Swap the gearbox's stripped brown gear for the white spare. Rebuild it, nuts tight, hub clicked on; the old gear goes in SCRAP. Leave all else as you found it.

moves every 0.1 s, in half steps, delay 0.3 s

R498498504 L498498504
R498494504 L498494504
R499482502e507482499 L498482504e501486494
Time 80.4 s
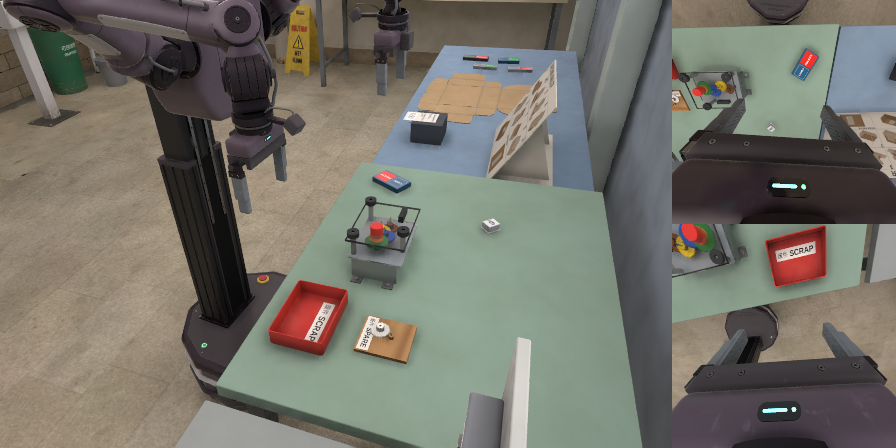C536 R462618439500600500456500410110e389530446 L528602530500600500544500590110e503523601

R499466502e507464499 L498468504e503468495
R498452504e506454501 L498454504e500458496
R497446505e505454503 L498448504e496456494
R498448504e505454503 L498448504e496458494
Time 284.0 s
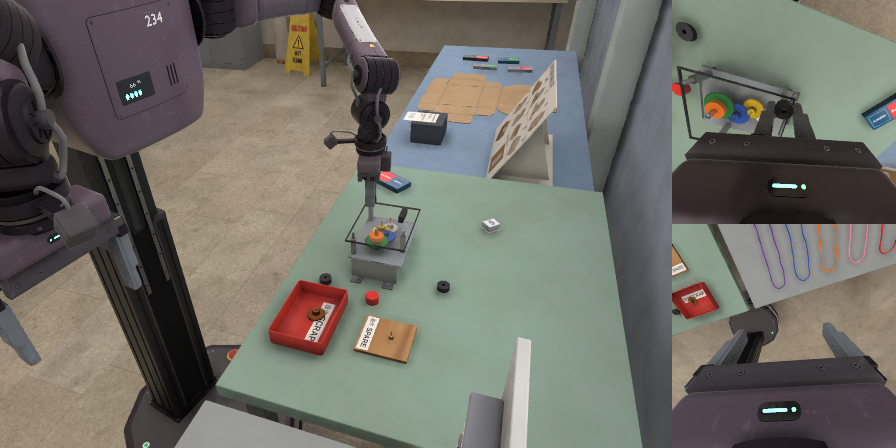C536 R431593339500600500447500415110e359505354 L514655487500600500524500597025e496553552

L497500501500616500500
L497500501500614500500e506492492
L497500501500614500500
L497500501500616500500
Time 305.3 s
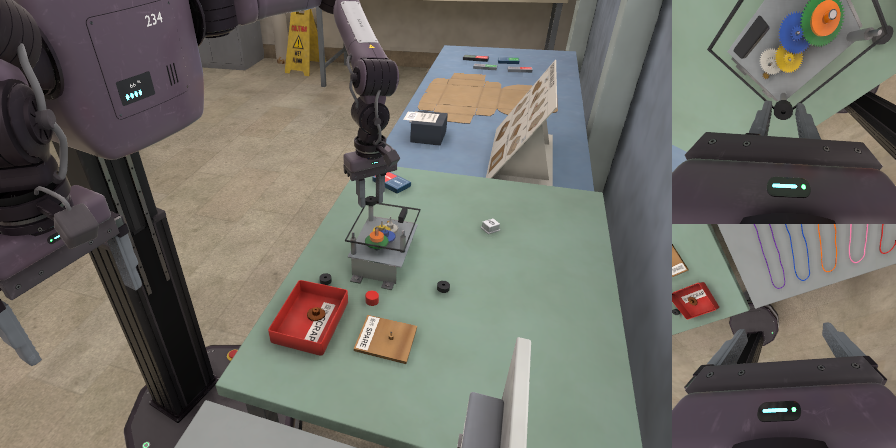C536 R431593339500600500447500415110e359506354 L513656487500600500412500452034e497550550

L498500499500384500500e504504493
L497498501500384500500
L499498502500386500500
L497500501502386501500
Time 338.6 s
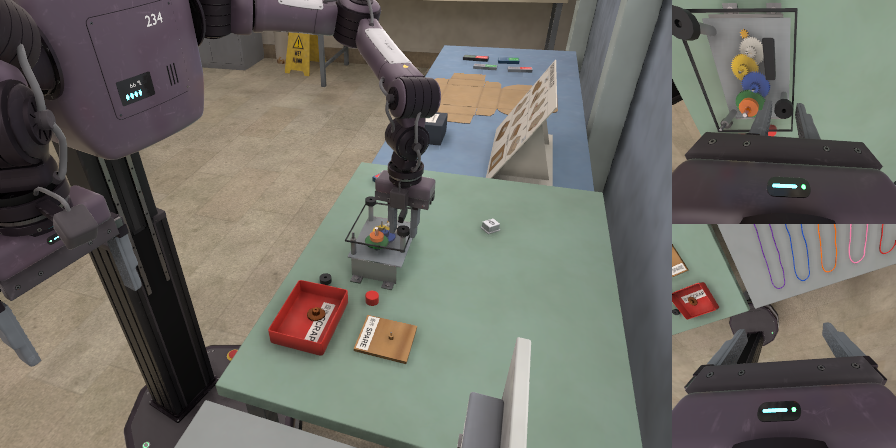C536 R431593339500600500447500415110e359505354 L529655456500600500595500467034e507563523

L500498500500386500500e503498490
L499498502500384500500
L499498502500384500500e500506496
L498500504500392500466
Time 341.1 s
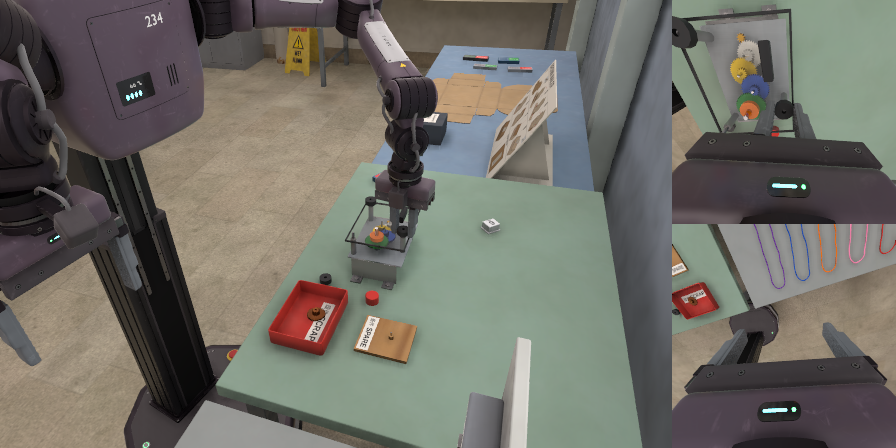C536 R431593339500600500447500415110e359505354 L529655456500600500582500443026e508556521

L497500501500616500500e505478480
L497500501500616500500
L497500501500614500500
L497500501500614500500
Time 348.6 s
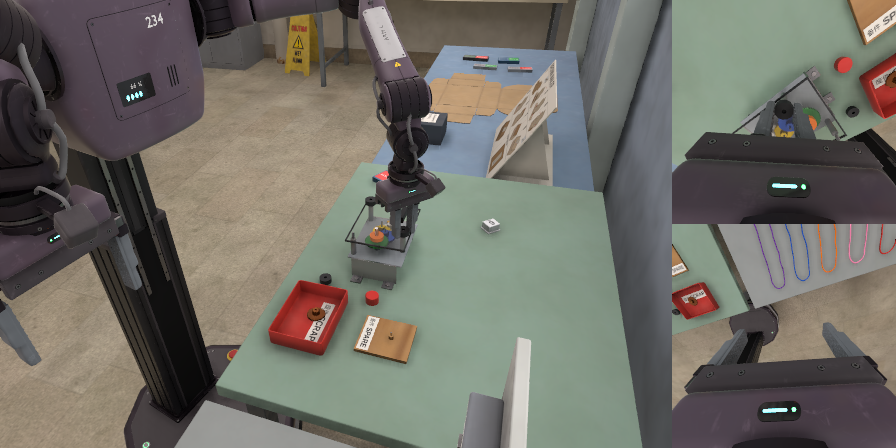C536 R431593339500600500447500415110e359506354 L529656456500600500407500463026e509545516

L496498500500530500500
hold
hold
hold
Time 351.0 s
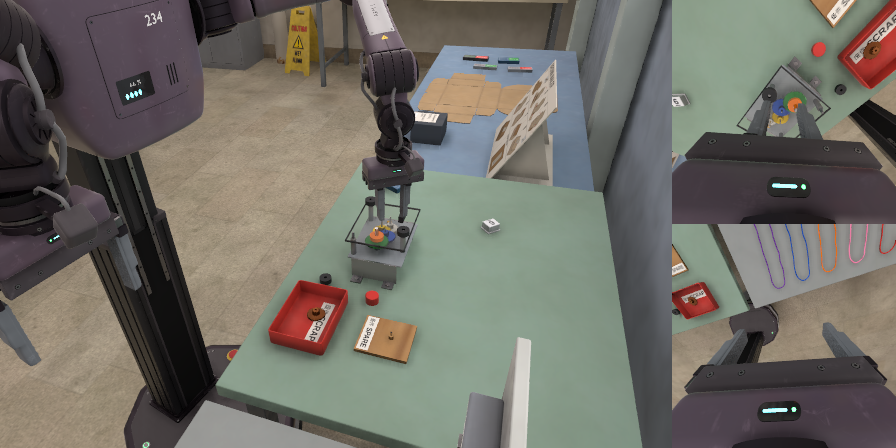C536 R431593339500600500447500415110e359505354 L521642454501600500406501466038e508540520

L433522486499394502500e504526479
L434532489500394500500
L438538489500396500500
L445546490500396500500
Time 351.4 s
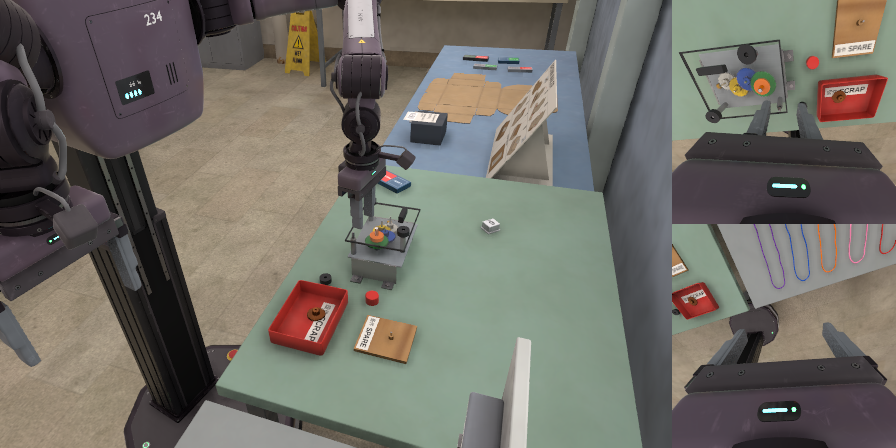C536 R431593339500600500447500415110e359505354 L506644451500600500458500409038e509544519

L453552492500394500500
L461558494500394500500
L467562495500398500500e495548479
L477564497498408499500
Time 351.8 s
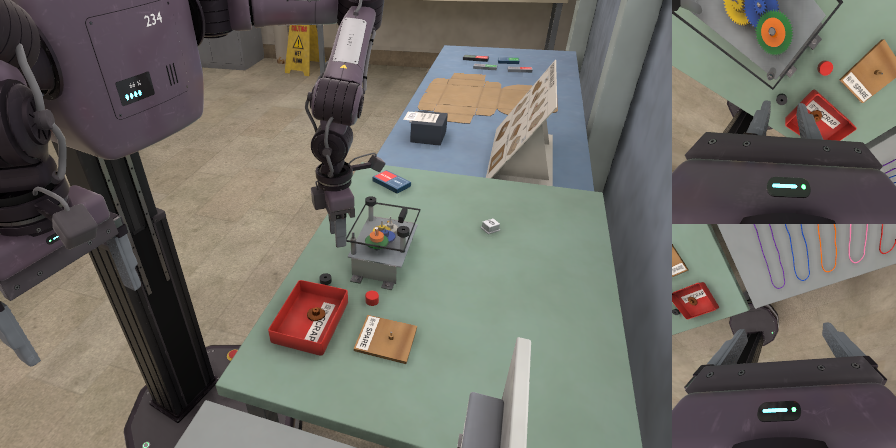C536 R431593339500600500447500415110e359505354 L493653448500600500535500406038e509553514

L485560499498426499500
L491546500500454500500
L496530503500480500500
L499514502
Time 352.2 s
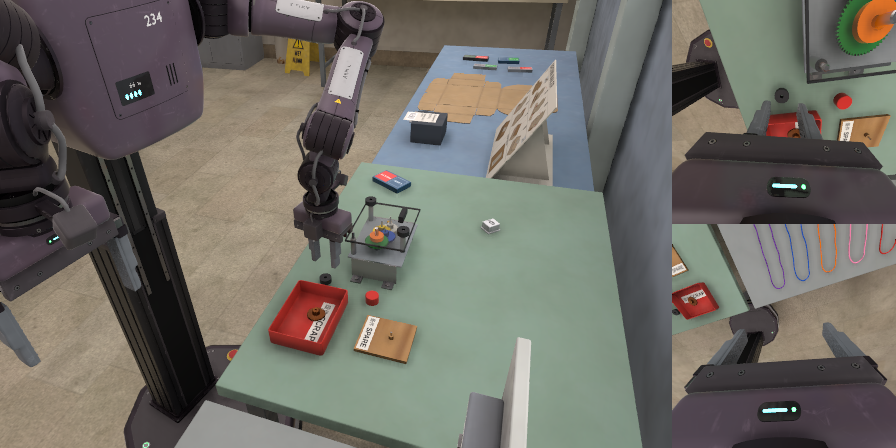C536 R431593339500600500447500415110e359505354 L487667446500600500588500453038e508564510

hold
hold
L500498504
L500502504
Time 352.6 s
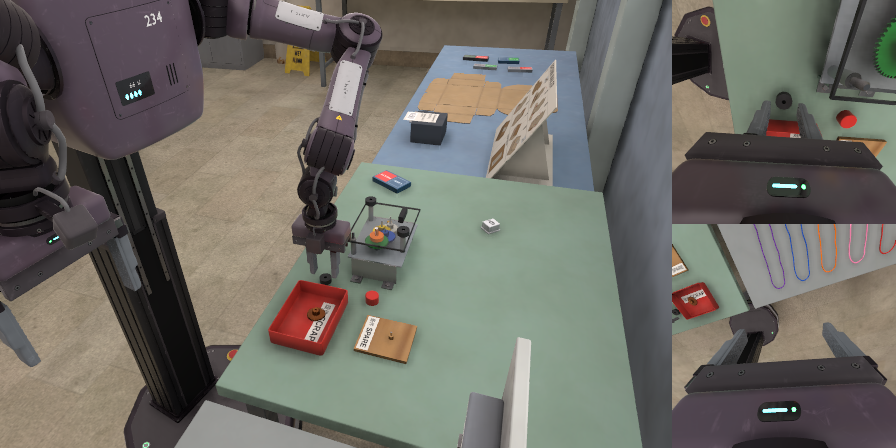C536 R431593339500600500447500415110e359505354 L486673446500600500594500466038e507570509

L500514504
L499526506
L499526506
L498520504
L499512502
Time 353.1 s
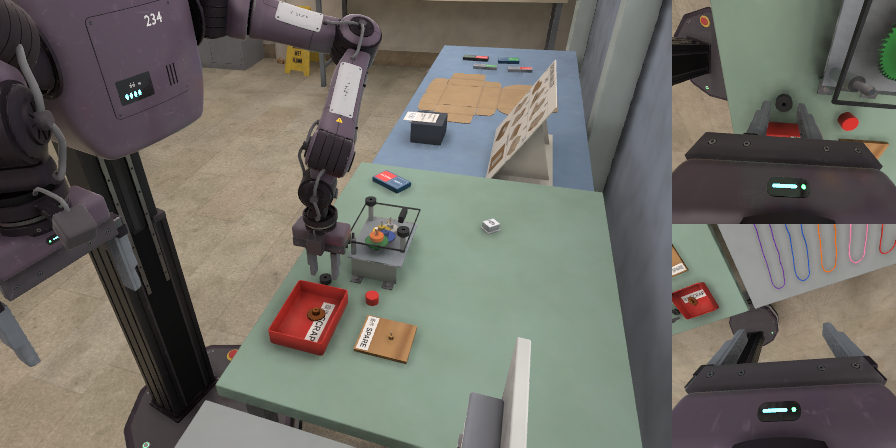C536 R431593339500600500447500415110e359505354 L487675447500600500594500466038e506570509

hold
hold
L499498502500500500462
hold
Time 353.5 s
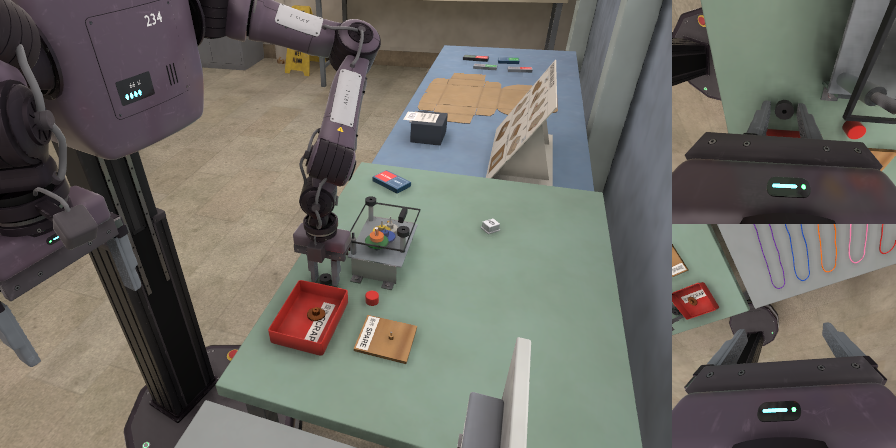C536 R431593339500600500447500415110e359505354 L487679447500600500594500466038e506573509

hold
hold
hold
hold
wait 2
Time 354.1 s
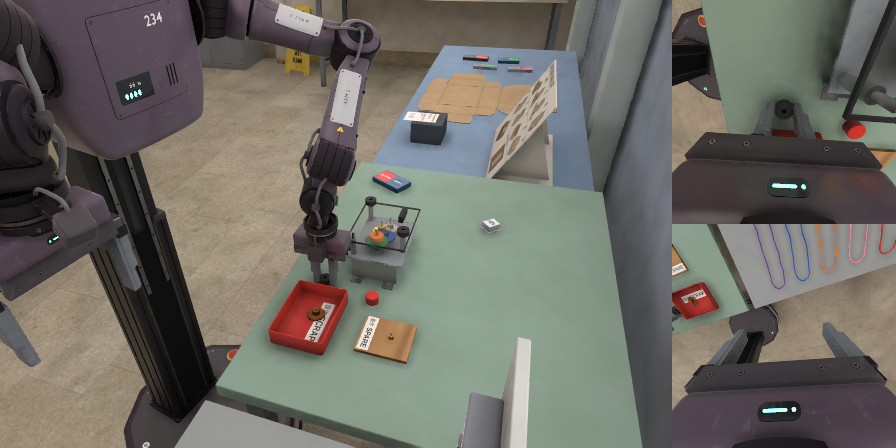C536 R431593339500600500447500415110e359505354 L487679447500600500594500466025e506573508

hold
hold
L500500504
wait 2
L501500503
hold
L501498503
L499484502498496499500
L499466502498488499500
L501440503500464500500e508476511
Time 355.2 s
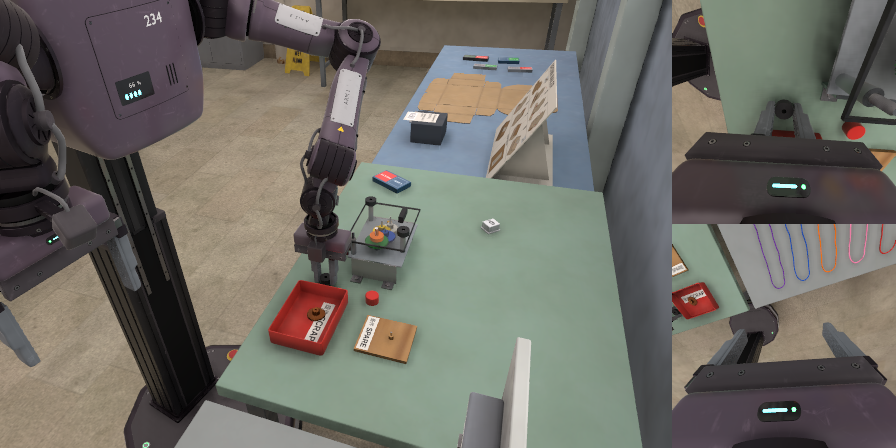C536 R431593339500600500447500415110e359505354 L487679447500600500594500466025e506573509

L502420505502436501500e510468516
L505408507500416500500e508466520
L511406510500406500500e512440513
L520412514500406500500e512418511
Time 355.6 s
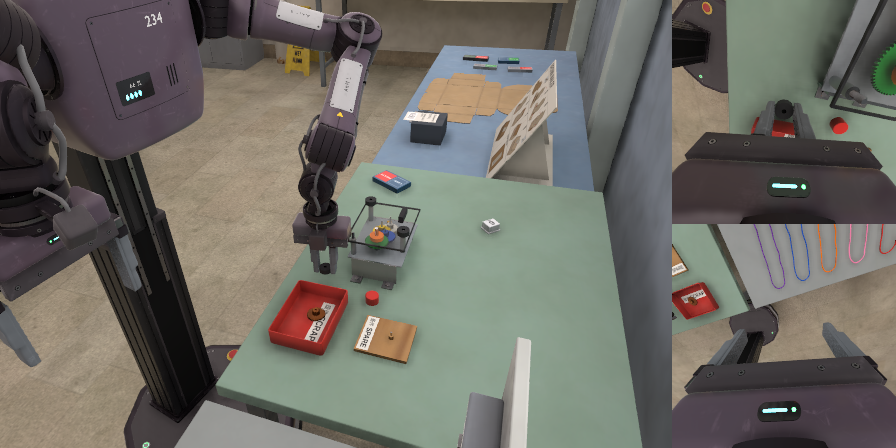C536 R431593339500600500447500415110e359505354 L487669447500600500599500486025e507570511

L529422519502408501500e509416518
L537448525501420503500e502440528
L546476530500430500500e496478534
L546508530500440500500e495504531
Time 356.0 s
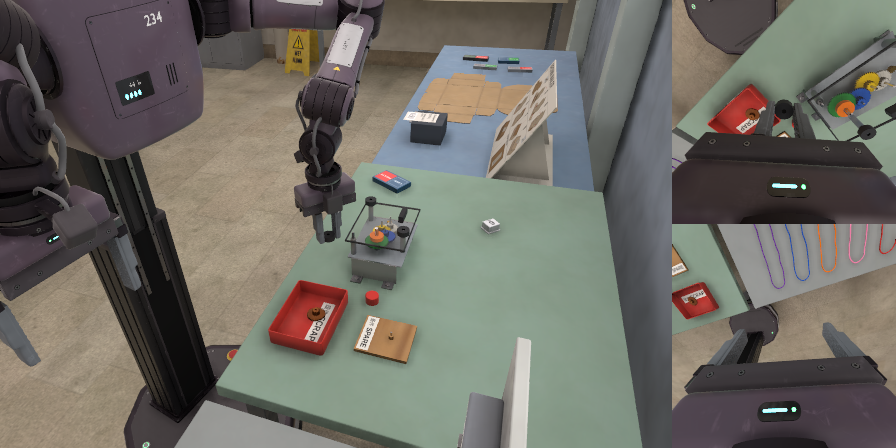C536 R431593339500600500447500415110e359505354 L491650449501600500586499552025e509557515

L539530529500450500500e495516522
L526532520500470500500e497516510
L512522508498490499500
L501510503
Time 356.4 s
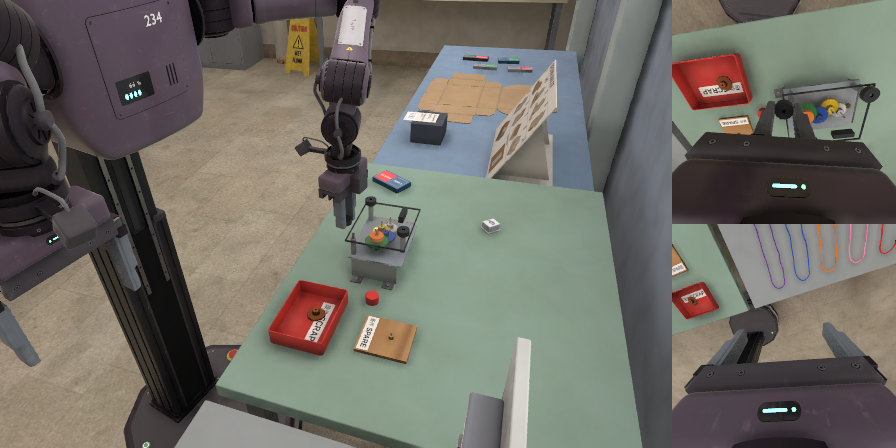C536 R431593339500600500447500415110e359505354 L500647455500600500549500587025e508550522

hold
L497500501
L499500502
hold
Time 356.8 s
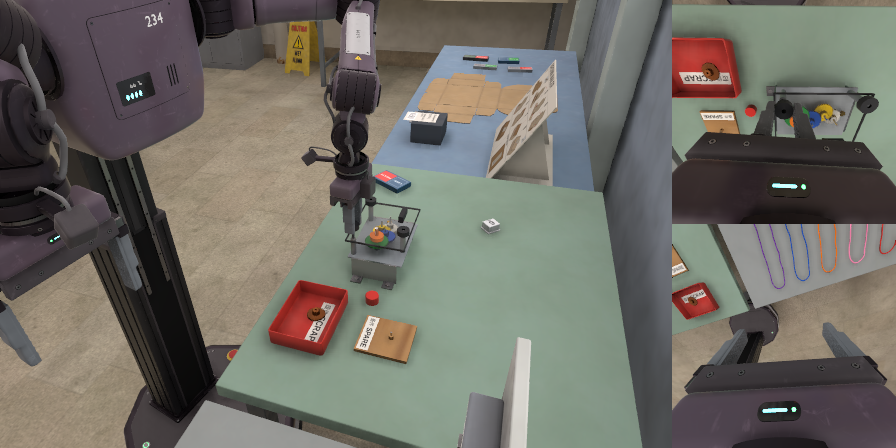C536 R431593339500600500447500415110e359505354 L503651457500600500541500591025e508553524

L500498500
hold
L498502499
L497506501
L499508502
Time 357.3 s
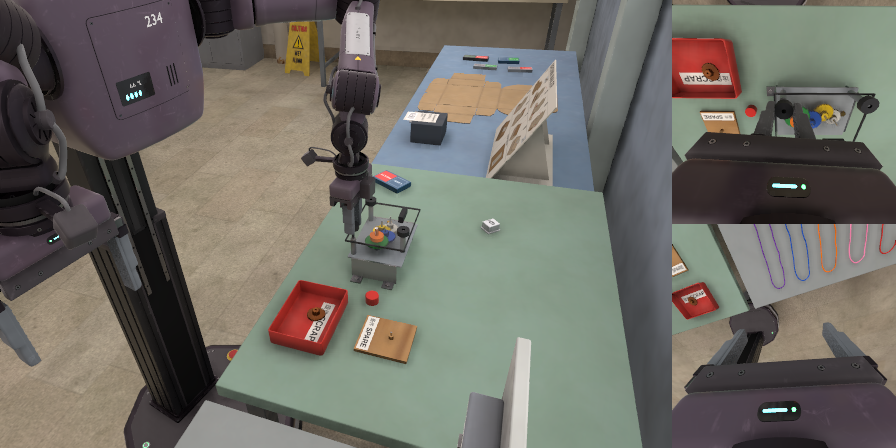C536 R431593339500600500447500415110e359505354 L503651456500600500541500591025e508553524

L499508502
L499508502
L498508504
L498506504
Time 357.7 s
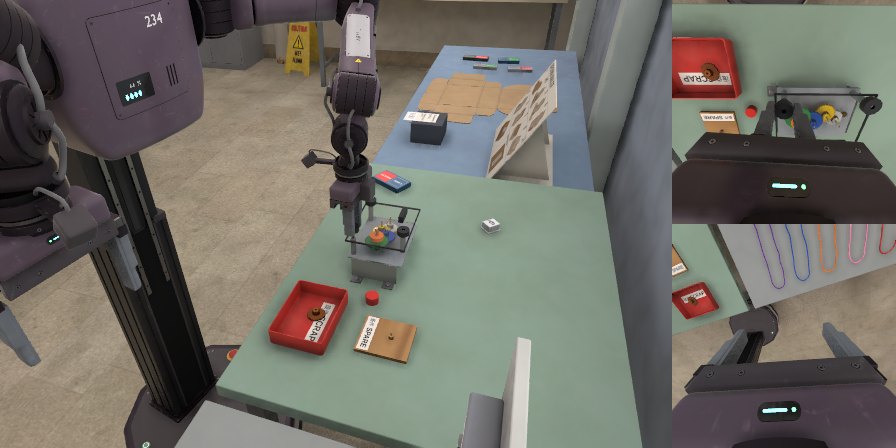C536 R431593339500600500447500415110e359505354 L503652456500600500541500591025e508553523

L499506502
hold
hold
L499500502500548500500
